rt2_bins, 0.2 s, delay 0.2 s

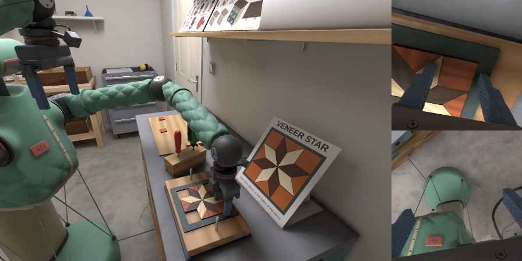R 429 -205 410, 0 0 -100, 0 -100 0, 110. L 861 -223 56, 0 0 -100, 37 -93 0, 53. Camera 783 -668 553, -2 89 -45, 100 2 0

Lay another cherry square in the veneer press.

0 128 128 128 128 128 128 0 134 149 146 128 128 128 131
